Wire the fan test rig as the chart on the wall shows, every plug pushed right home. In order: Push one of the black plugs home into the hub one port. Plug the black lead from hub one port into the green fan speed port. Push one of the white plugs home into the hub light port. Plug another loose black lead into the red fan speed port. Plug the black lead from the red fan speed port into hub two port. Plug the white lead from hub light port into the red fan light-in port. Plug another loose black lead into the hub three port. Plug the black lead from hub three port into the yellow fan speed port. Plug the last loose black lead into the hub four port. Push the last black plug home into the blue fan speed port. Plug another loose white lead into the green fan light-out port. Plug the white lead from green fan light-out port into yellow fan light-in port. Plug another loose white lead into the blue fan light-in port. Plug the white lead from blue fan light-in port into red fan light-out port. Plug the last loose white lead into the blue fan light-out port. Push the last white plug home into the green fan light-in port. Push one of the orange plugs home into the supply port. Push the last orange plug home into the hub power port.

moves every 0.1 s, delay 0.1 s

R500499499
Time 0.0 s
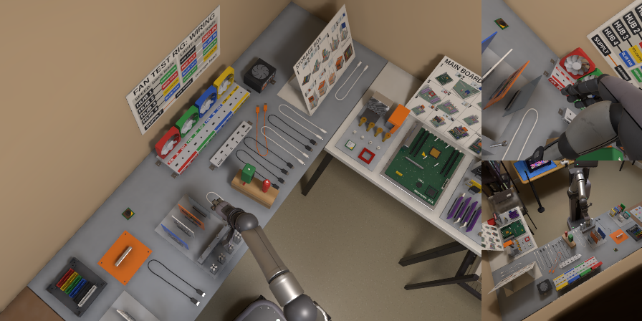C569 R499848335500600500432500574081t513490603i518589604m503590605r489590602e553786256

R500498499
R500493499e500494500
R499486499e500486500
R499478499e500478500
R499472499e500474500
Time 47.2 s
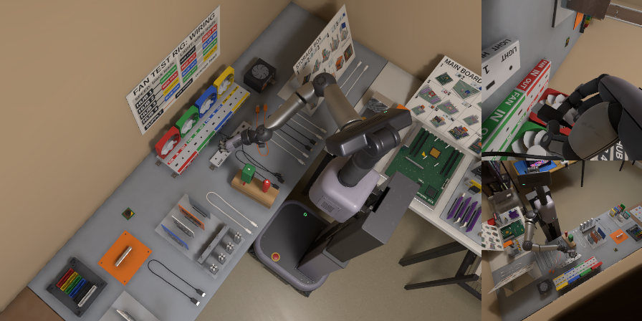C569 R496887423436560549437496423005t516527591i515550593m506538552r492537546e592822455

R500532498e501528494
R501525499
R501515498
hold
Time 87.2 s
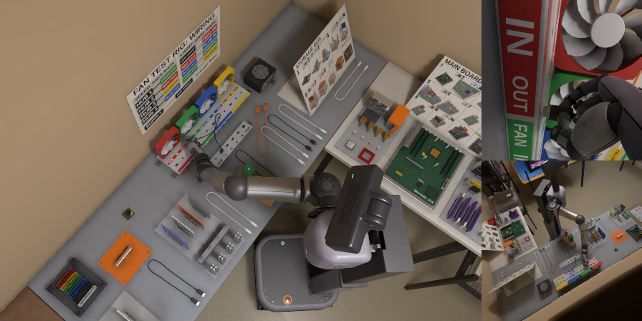C569 R470902430520561577415471545000t513539585i515556593m505538553r492536547e512821353

R501501498500498500500
R501501498500499500500
R501501497500502500500
R501501497500501500500
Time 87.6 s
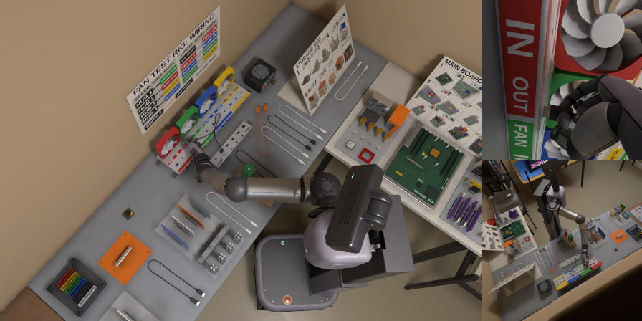C569 R470902429520561577416471545000t513539586i515556593m505538553r492536547e512822352

R501501497500498500500
R501501498500498500500
R501502499500501500500
hold
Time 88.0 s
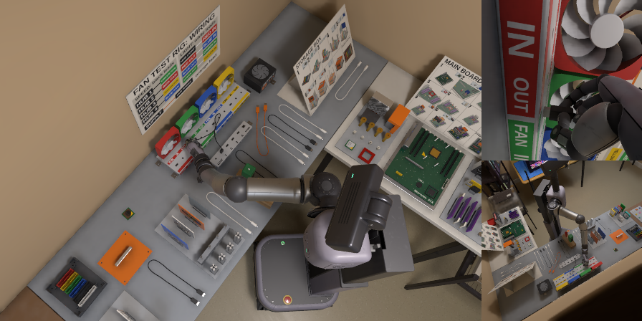C569 R470902429520560577416471545000t512539586i515556593m505538553r492536547e512822352

R501503500
hold
R501504500
hold
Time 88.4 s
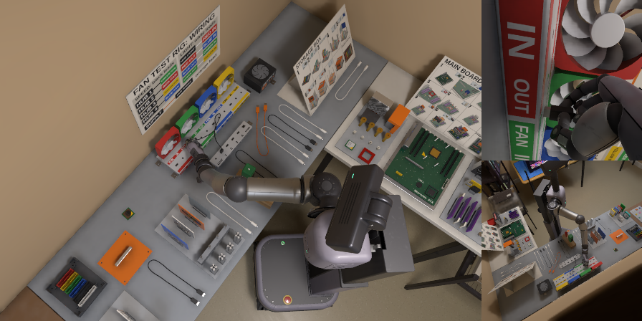C569 R470903429521560577417470546000t512539586i515556593m505538553r492536547e512822353

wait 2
R501504500499499499500
R501505500
R501505500500498499500
R501506500500498499500
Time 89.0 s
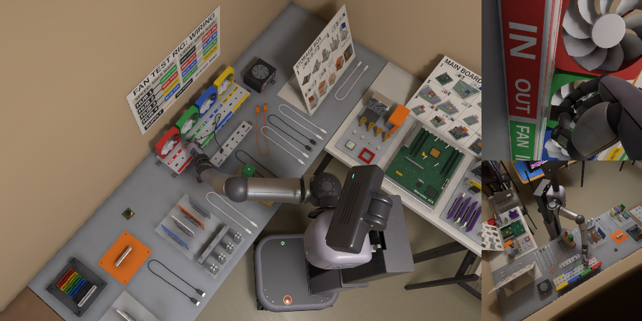C569 R470903429521561577416470546000t512539585i515556593m505538553r492536547e512823353

hold
R501507499499501499500
hold
R502507500
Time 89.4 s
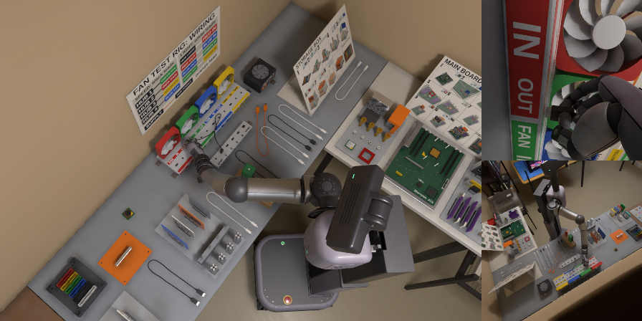C569 R470903429520560577416470545000t512539585i514556593m505538553r492536547e512823353

hold
Rt508521482i510463465
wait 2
R502507500500498499500
R502508500
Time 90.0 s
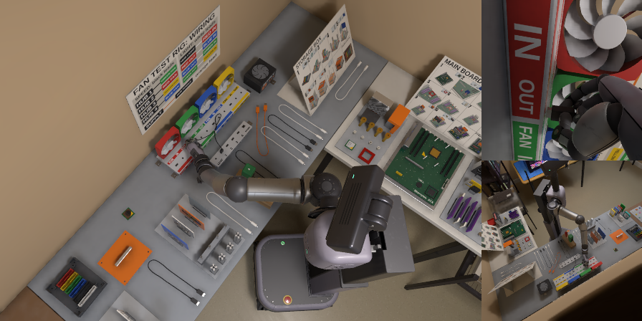C569 R470903429520560577416470545000t511540585i514556593m505538553r492536547e512823353

R503508499499500499500
R503509499499502499500
R503509499499501499500
R503510500499499499500
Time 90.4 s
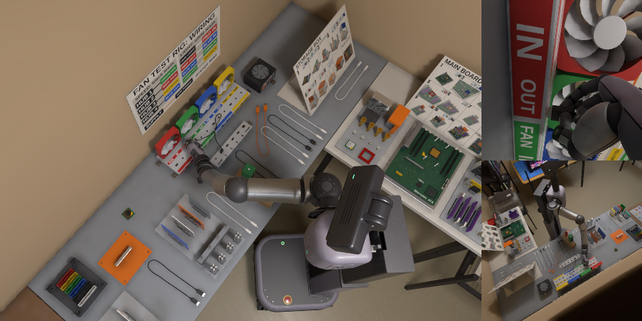C569 R470904429520560577416470545000t511540585i514557593m505538553r492536547e512824353

R503510500
R503510500499500499500
hold
hold
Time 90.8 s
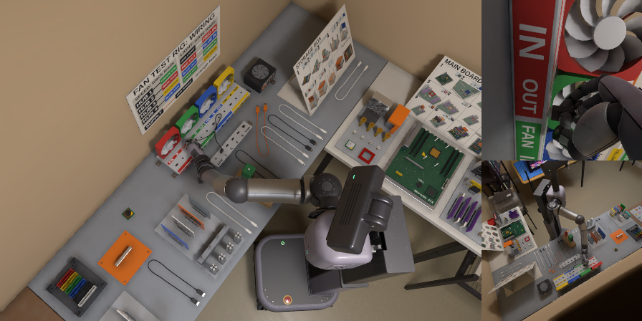C569 R470904429519560578416469544000t511540585i514557593m505538553r492536547e512824352

R503510500499501498500
hold
hold
hold
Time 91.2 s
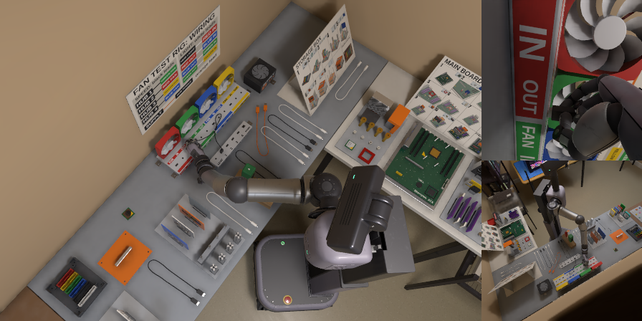C569 R470904429519560578416469545000t511540585i514557593m505538553r492536547e512824353

R502504500e500501497
R500500500t509520483i510463467
R499499501t507513490i508467476m500500502r500499501
R498498501t504497501i503482492m500499503r500498505
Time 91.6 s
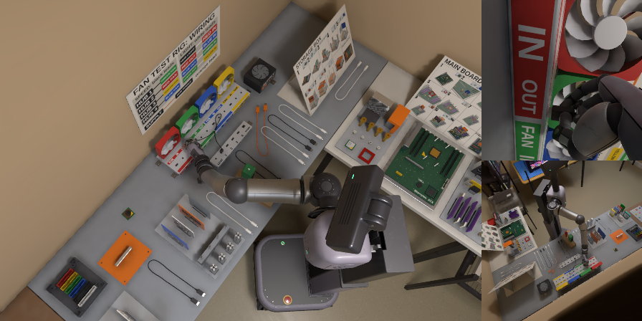C569 R470904429520560577416470545000t511540585i514557593m505538553r492536548e512824352

R497499501t503485506i501497498m500500506r500498506
R497500501t503485506i500502498m500498507
R498500500t502486504m500499506r500500504
R499499500t500494501i499504500m500499504r500500503
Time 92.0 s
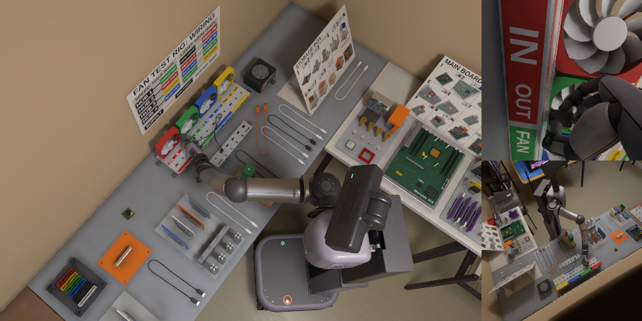C569 R469903429520560577416471545007t515525591i515554591m505536558r492534553e512823352

Rt500499499i500501500m500500503
Rm500501503
Rt500501499
Rt500501500m500501504
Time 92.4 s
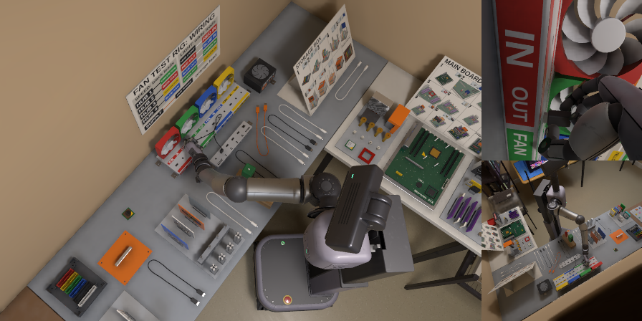C569 R468903429520560577416471545012t515522591i514556591m505536561r492534556e512823353

Rm500501503
hold
Ri500499500
Rt500501499m500501500
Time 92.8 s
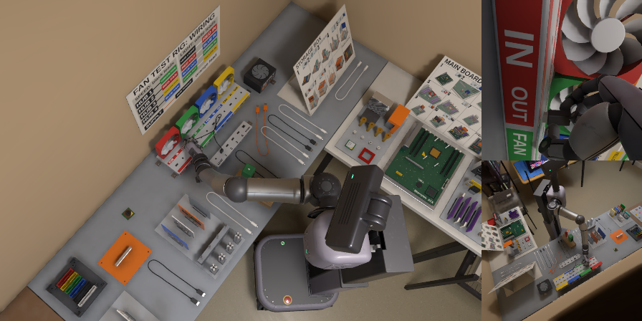C569 R468903429520560577416471545011t515523591i514557591m505537563r492534556e512823353

Rt500504498i501496498m500500498r500500498
Rt500507497i501493497m500500497
Rt500507498i501493497r500500497
R502497500i501494498m500500497
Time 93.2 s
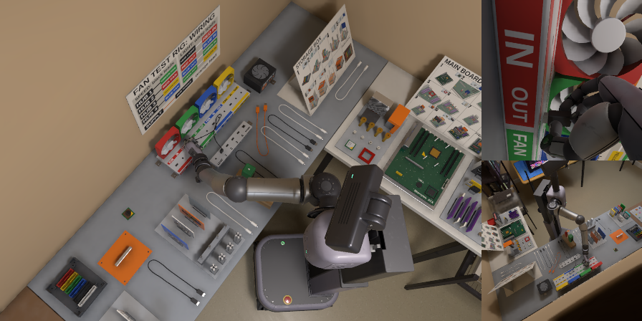C569 R468903430520560577416471545005t515528589i515553590m505537560r492534554e512823353

R502492500t500495502i500503502m500499503r500500502
R502487502i499505503m500499504
R502487504t500494502m500500504
R502490505499497499500t500498501i499501501
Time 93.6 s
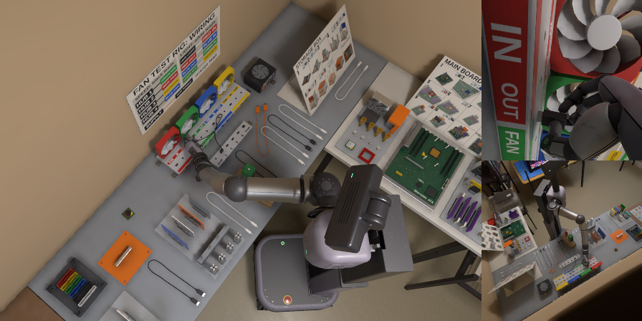C569 R468901430520560577416471545008t515525590i515555592m505536562r492534555e512821352

R500494503496490497500
R500496501494485495500i500499499
R501497500493482494500
R502498500493482493500
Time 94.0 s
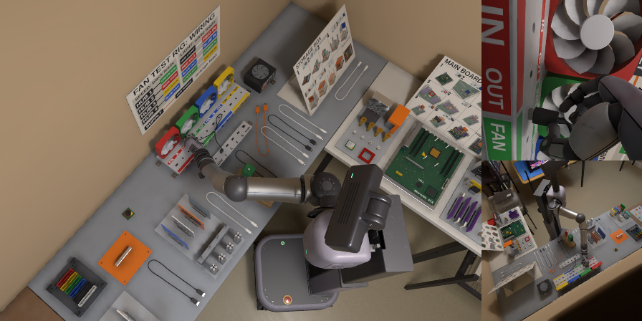C569 R468899431514563576410476536009t515524591i514555592m505536563r492534556e512818352

R502499500493481493500
R502499499492481493500
R501499499492480493500
R501499498492480493500
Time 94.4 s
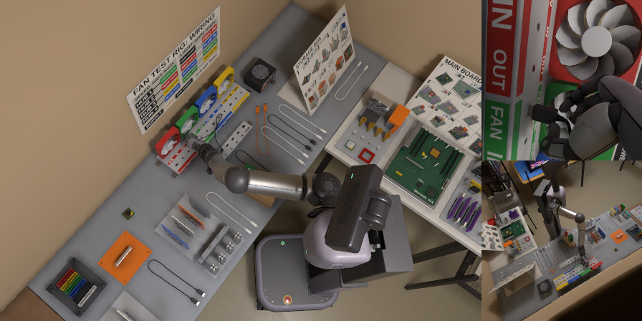C569 R468899432503569572403485518009t515524591i514555591m505536563r492534556e512812357

R501499499492480493500
R501498499492480493500
R501498499493480493500
R501499499493480493500
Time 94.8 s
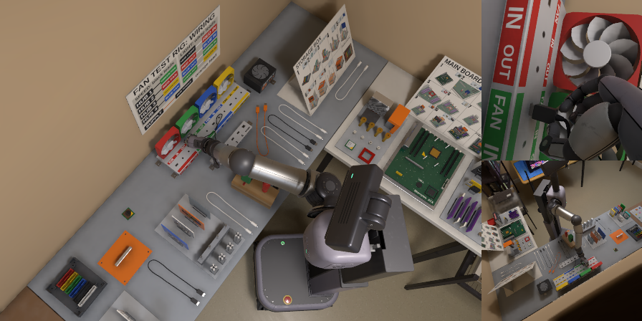C569 R468899431493576565400494497009t515524591i514555591m505536563r492534556e515804369

R501499499492480493500
R501498500493483494500
hold
hold
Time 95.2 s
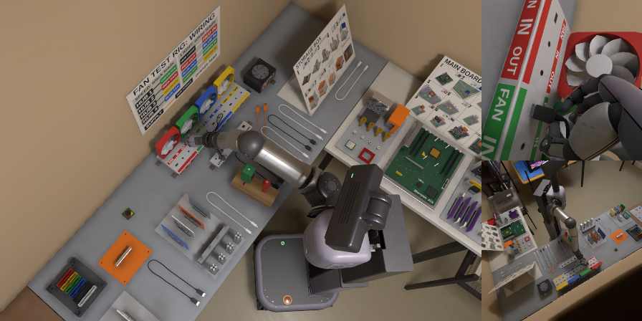C569 R468899431486582556403500476009t515524591i514555591m505536563r492534556e522799383

hold
Rt500504500i501495500
hold
Rt500504500
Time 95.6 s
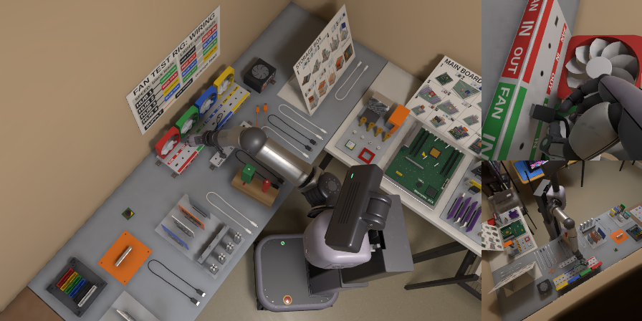C569 R468899431485582555403500474007t515526591i515553592m505536563r492534556e524799386

Rt500499499i500499499
Rt500502498i500497498m500500499r500500499
Rt500503498i500496498m500500497r500500497
R501501499
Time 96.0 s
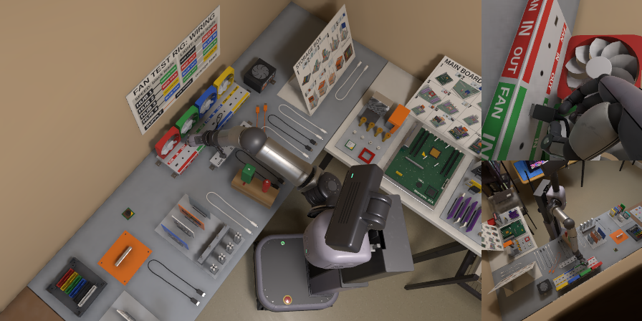C569 R468899431485582555403500474005t515526590i515551591m505536562r492534555e524799386

R501503499500500501500t501504499i501496499m500500497
R501506499500500502500t501504498i501495498m500500497r500500498
R501509499500500503500t501505498r500500498
R501510500499500503500t501505498i501495499m500500497r500500498
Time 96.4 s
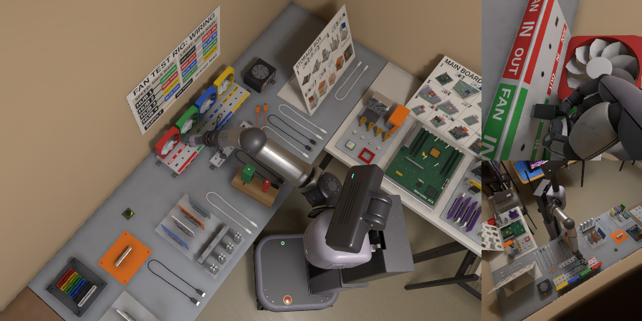C569 R468899431484582555403499474000t515529589i516548589m505536558r492534552e523799386

R501510499t501505499i501495499r500500498
R502508499499500502500t501505499i501495499m500500497r500500498
R502506498500500503500t500502500i500498500r500500498
R502507498499500503500t500503500i500497500r500501498
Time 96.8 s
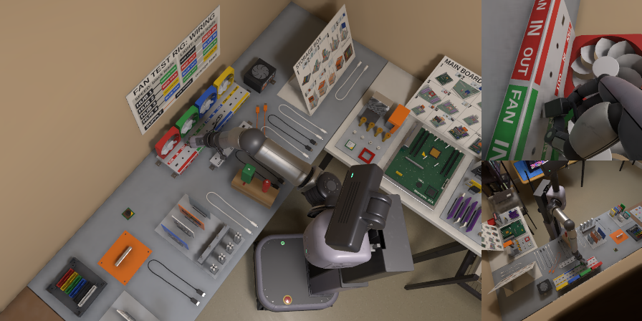C569 R468903431482582554404496474000t515532588i517544589m505537555r492534549e523802387

R501508498499500503500t501505499i500496499m500501499
R500508498t502506498i501495498m500501499
Rt501505498i500497499m500501499r500501499
Rt501504499i500499500
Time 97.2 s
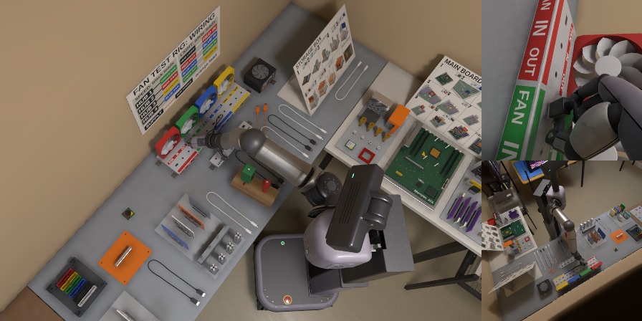C569 R468904431479582554404492474000t514532589i517542589m505537553r492535548e523804388

Rt501502500i500500501
Rm500500501r500500501
Rt502501500i500501501m500500502r500500502
Ri499501502m500499503r500499503
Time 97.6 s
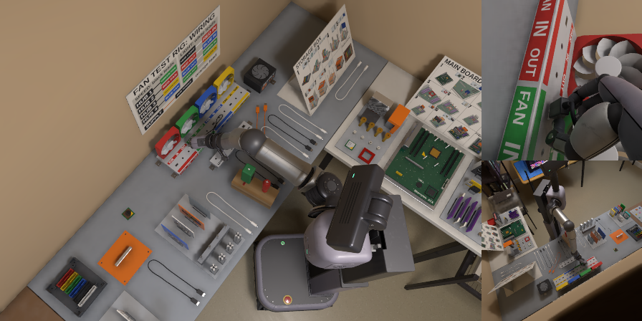C569 R468904431479582553404492474000t513532589i517543589m506538553r492536548e523805388

R501502500t501501501m500499504r500499503
R501501500i499501501m500500502
R501499501t501499500i500503500m500500502r500499502
R501498500t501495500i499507500m500499503r500499503
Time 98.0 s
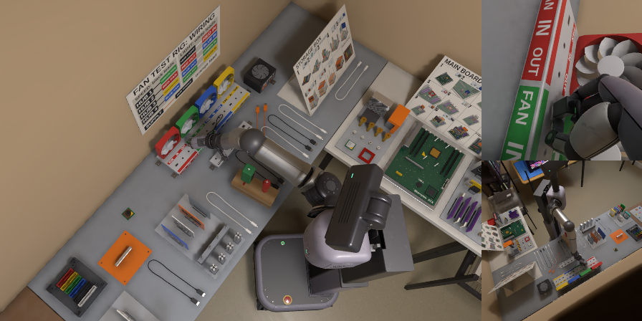C569 R468905431479582553404493474000t514531590i516545592m506537557r492535551e523805388

Rt501493500i499509500m500499504r500499504
Rt500493500i499508500
Rt500496500i499504500r500500502
R500498499m500501502
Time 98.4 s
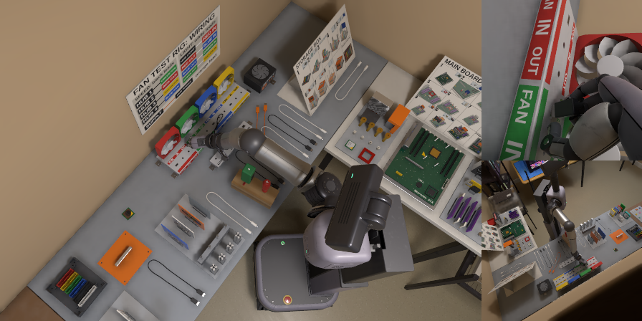C569 R468905431479582554404493474008t514525590i515554592m506536561r492533555e523805388

R499493499501500496500
R498487498503500493500
R498483498503500493500
R498482498
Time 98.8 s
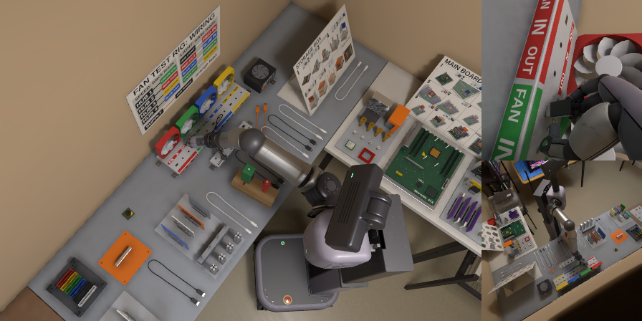C569 R468903431483582555404498474010t514524590i514555592m506537562r492534555e523803387

R499487499
R500492499
hold
hold
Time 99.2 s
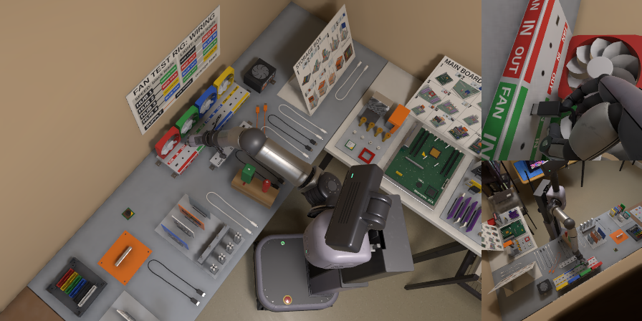C569 R468899431485582556403500474010t514524590i514555592m506537562r492534555e523799385

hold
R500499498501493501500t500496500i500504500
R500499497503487502500
R500500497503484502500
R500500498503485502500
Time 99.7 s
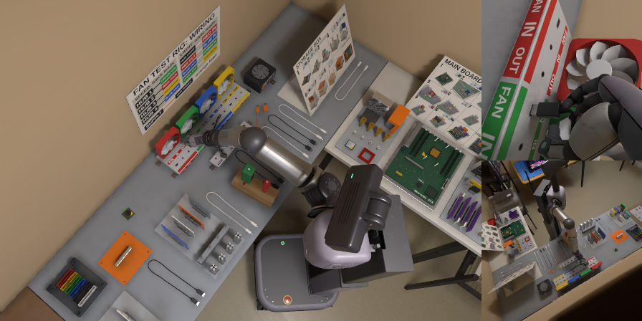C569 R467899431481581556405500468014t514521590i514558592m506537562r492534555e524799387

R500500498503486502500
R501501498503487502500
R501501498503487502500
R501501498503487502500
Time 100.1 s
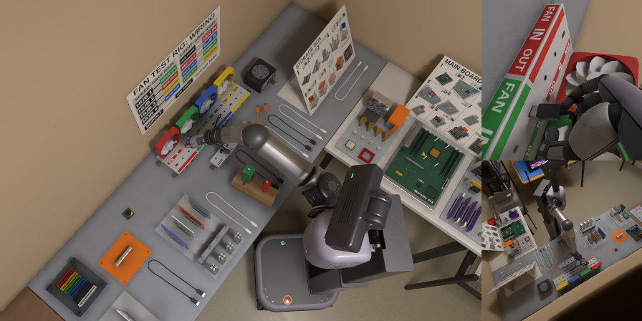C569 R467899430470579554412500453015t514520590i514559592m506537562r492534555e526800390

R501501499502487502500
R501502500502487502500t500503500i500497500
R501502499502487502500t500507498i501493497m500500499r500500499
R501502499503488502500t500503500i500497500m499500500r500500501
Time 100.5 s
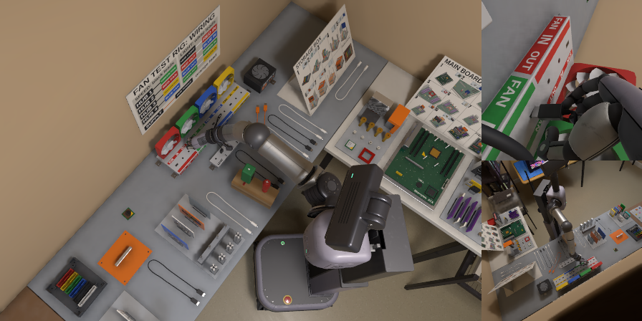C569 R466900430461576551420499440015t514520590i514558592m506537562r492534555e527803392

R501502499502492501500t500507498i501493497m500500499r500500499
Rt501514494i502487493m500500497r500500498
Rt500498501i500502501m500500501r500501500
Rt500497502i500501503r500500501
